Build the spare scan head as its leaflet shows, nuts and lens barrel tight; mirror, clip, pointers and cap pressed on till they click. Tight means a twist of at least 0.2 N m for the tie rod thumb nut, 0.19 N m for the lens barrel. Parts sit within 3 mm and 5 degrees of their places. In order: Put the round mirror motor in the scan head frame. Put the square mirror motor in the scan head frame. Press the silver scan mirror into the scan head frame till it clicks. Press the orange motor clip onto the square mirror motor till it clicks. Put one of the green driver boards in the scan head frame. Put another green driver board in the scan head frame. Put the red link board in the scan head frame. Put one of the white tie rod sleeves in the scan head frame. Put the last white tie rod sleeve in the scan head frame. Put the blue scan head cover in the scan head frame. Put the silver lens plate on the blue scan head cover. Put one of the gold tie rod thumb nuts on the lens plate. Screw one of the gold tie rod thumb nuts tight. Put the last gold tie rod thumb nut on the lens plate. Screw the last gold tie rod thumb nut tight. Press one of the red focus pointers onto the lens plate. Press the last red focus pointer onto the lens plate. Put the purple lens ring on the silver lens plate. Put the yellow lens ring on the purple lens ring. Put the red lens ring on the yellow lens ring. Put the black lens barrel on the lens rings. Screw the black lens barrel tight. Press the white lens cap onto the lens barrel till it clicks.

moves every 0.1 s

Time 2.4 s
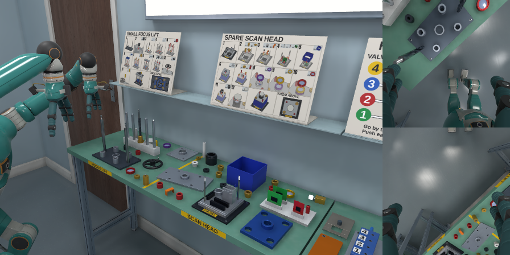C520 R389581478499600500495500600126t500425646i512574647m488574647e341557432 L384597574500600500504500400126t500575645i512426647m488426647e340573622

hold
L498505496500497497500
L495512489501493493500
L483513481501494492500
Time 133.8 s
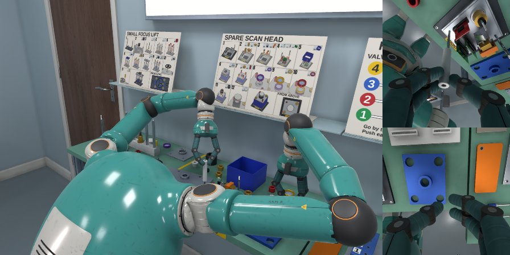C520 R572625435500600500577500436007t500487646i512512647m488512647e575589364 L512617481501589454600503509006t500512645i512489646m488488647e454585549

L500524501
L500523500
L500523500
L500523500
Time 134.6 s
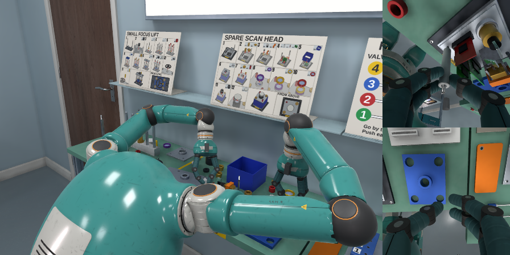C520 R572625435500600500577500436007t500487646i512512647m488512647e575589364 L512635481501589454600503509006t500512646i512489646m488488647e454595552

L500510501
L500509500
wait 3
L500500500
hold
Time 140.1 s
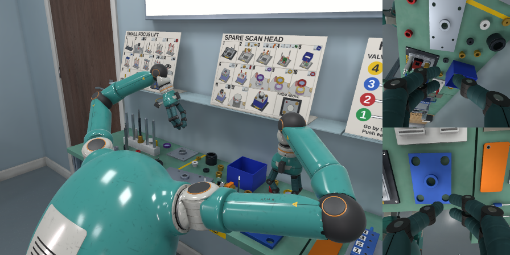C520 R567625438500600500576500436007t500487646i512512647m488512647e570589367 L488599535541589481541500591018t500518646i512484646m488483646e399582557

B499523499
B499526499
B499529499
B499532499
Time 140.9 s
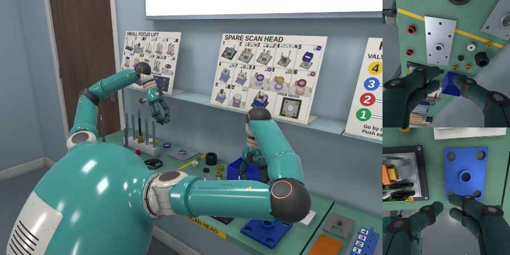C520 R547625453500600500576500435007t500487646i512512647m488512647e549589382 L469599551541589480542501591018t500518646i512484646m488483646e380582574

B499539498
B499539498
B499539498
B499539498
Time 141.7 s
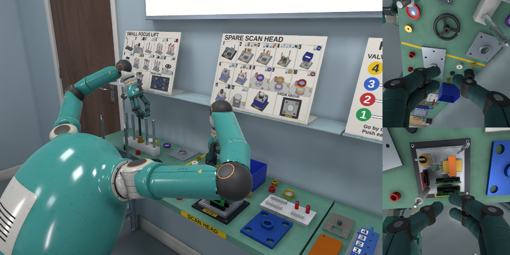C520 R521625472500600500575500434007t500487646i512512647m488512647e522589401 L444599571541589480543501590018t500518646i512484646m488483646e355582595

B499531498
B499529499
B499527499
B500524499
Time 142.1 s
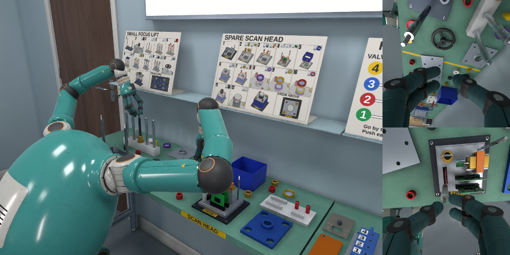C520 R511625480500600500575500434007t500487646i512512647m488512647e512589409 L434599579541589480544501590018t500518646i512484646m488483646e346582603

B500520499
B499516499
B499513499
B500510499
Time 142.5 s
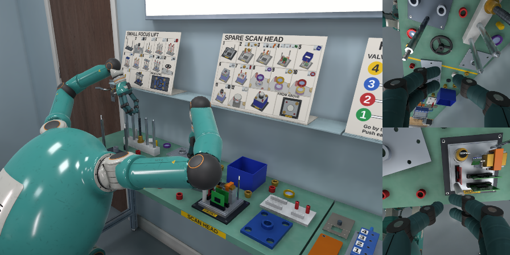C520 R505625484500600500575500433007t500487646i512512647m488512647e506589413 L429599583541589479544501590018t500518646i512484646m488483646e341582608

B500506500
hold
hold
hold
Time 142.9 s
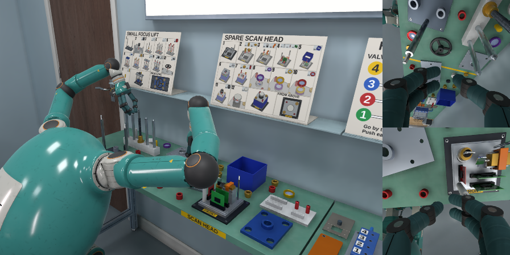C520 R504625485500600500575500433007t500487646i512512647m488512647e505589414 L428599584541589480544501590018t500518646i512484646m488483646e339582609

hold
L498500499i500499500m500499500
L489497492500496501500t500506500i500493500m500494500
L477494484500492502500
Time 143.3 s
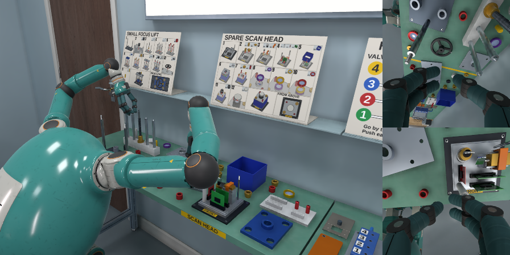C520 R504625485500600500575500433007t500487646i512512647m488512647e505590414 L426599583541589480542501591020t500519646i512482646m488482646e338581609

L465492475500488504500i500495500
L456492471500484506500
L450493470499481508500
L447496473498479510500
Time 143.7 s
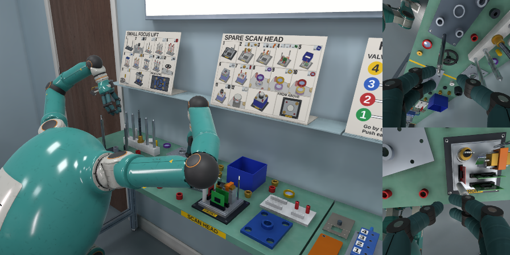C520 R504625485500600500575500433007t500487646i512512647m488512647e505589414 L408596572538592489520503598030t500524646i512477647m488477646e328579604

L445500479497478512500
L446505485495477514500
L450509493493476515500
L454513501491476516500
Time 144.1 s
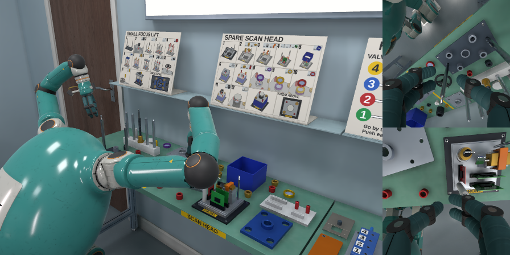C520 R504625485500600500575500433007t500487646i512512647m488512647e505589414 L385598565523597494485509598030t500524646i512477647m488477646e317580600

L458516508489477515500
L461519513488477515500
L465521517487478514500
L467522520486478513500
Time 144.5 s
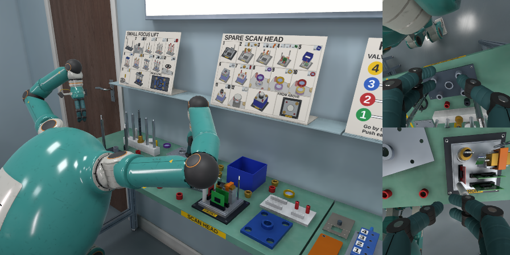C520 R504625485500600500575500433007t500487646i512512647m488512647e505590414 L368606570506598482450519584030t500524646i512477647m488477646e303588594

L470523523485478512500
L472525525485478510500
L476525527484478509500
L479524529484478508500e484506482
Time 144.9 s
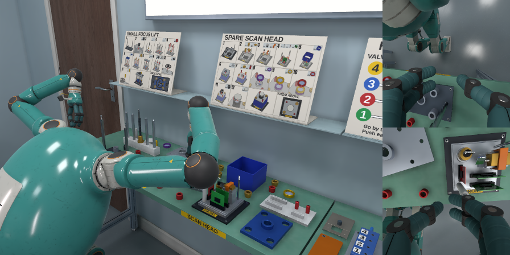C520 R504625485500600500575500433007t500487646i512512647m488512647e505590414 L357615579501593463425525561030t500524646i512477647m488477646e291593583

L483524531485477506500e491505489
L487524532485477505500
L494524536485476504500
L502523539485476502500
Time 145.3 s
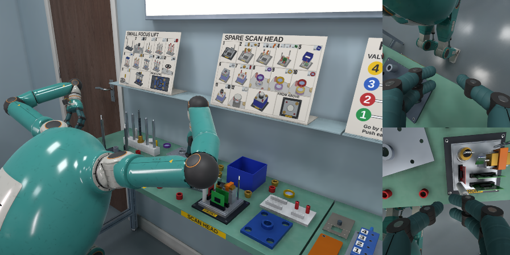C520 R504625485500600500575500433007t500487646i512512647m488512647e505589414 L350626594512580441406529520030t500524646i512477647m488477646e289594580

L513521542486476501500
L523519545488477500500
L533515545491480500500
L540512543494483499500
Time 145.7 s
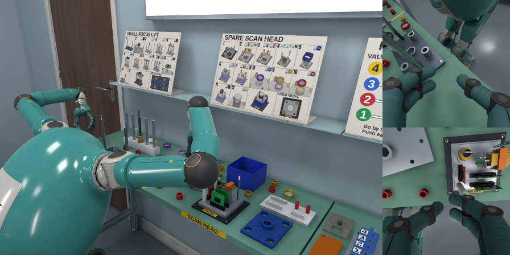C520 R504625485500600500575500433007t500487646i512512647m488512647e505589414 L359633612532568434406528483030t500524646i512477647m488477646e298593590

L546508540496485499500
L549506538497487499500
L550504537498488499500
L550504536498489498500e540503525
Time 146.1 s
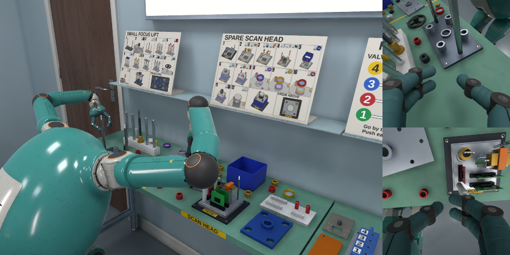C520 R504625485500600500575500433007t500487646i512512647m488512647e505589414 L379637629546563438411527462030t500524646i512477647m488477646e313595603

L550504536498489498500e543503523
L550502537499489498500e545508522
L550503536498489498500e547512519
L548503534498489498500
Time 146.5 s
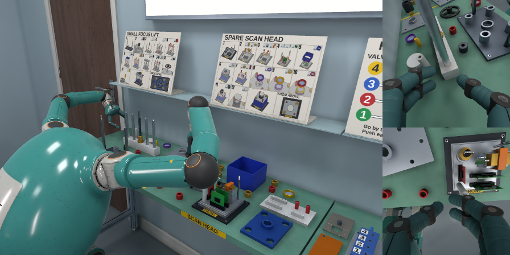C520 R504625485500600500575500433007t500487646i512512647m488512647e505589414 L400639645557560443419527448030t500524646i512477647m488477646e332599612

L541502527499491499500
L531501520499493499500
L518500511
hold
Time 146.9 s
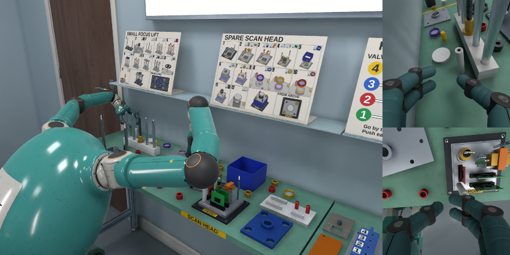C520 R504625485500600500575500433007t500487646i512512647m488512647e505589414 L413640654563558448425526439030t500524646i512477647m488477646e348603616

hold
hold
L501499500
hold
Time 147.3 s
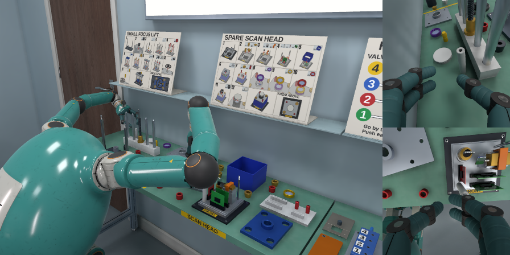C520 R504625485500600500575500433007t500487646i512512647m488512647e505589414 L413640654563558448425527439030t500524646i512477647m488477646e348603616

L502501496501502502500
L505504489503506507500
L507506483504510513500
L509508478505512517500
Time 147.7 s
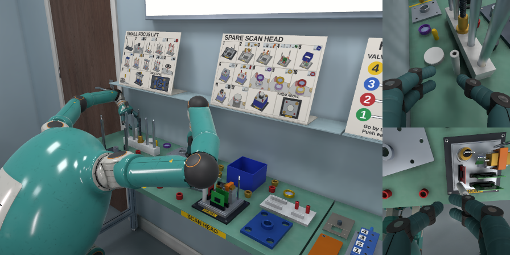C520 R504625485500600500575500433007t500487646i512512647m488512647e505589414 L414642650553566446418521446030t500524646i512477647m488477646e350601615

L509508478505512517500
L507507480505512515500
L506506484504510512500
L506505487503508509500
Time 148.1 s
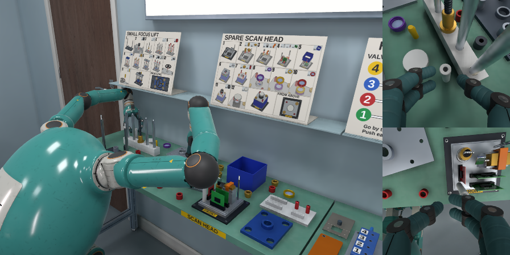C520 R504625485500600500575500433007t500487646i512512647m488512647e505589414 L417645641525579444407504463030t500524646i512477647m488477646e356597615

L504504491502505506500
L501502496501502503500
hold
L500500500
hold
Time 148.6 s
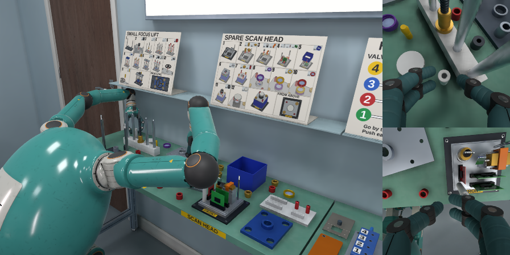C520 R504625485500600500575500434007t500487646i512512647m488512647e505589414 L418646639520581445406501466030t500524646i512477647m488477646e358596614

Lt500494500i500505500m500505500
L500501499
L500501499500500501500t500494500i500505500
L500501499t500494500i500505500m500505500
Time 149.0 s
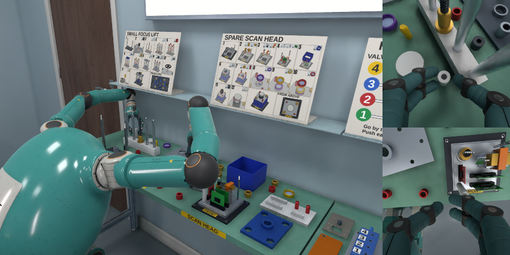C520 R504625485500600500575500433007t500487646i512512647m488512647e505589414 L418647639520581445406500466020t500518646i512481647m488482646e358596614

Lt500494500i500505500m500505500
Lt500494500i500505500m500505500
Lt500494500i500505500m500505500
Lt500499500i500505500m500505500
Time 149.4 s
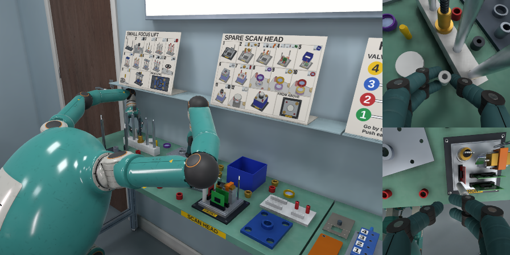C520 R504625485500600500575500433007t500487646i512512647m488512647e505589414 L418647639520581445406500466009t500512646i512486647m488486647e358596614

Lt500497498i500502499m500501499
Lt500494497i500504498m500503498
Lt500491496m500503498
Lt500493497i500504498
